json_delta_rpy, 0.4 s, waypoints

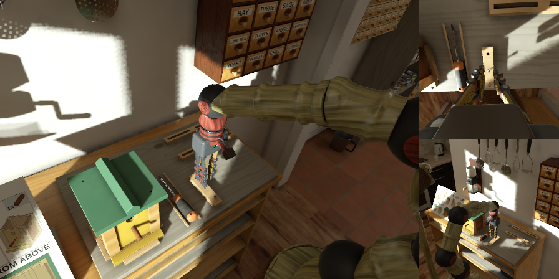R 468 -23 91, -1 0 -100, -23 -97 0, 22. Base. Camera 169 435 739, 41 -62 -67, -78 -62 10

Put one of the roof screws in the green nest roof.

{"arm": {"position": {"x": 1.4, "y": 1.4, "z": -19.7}, "rotation": {"roll": 0.1, "pitch": -0.6, "yaw": -0.5}}, "base": {"forward": 0.1, "left": 0.1, "turn_left": 0.0}}
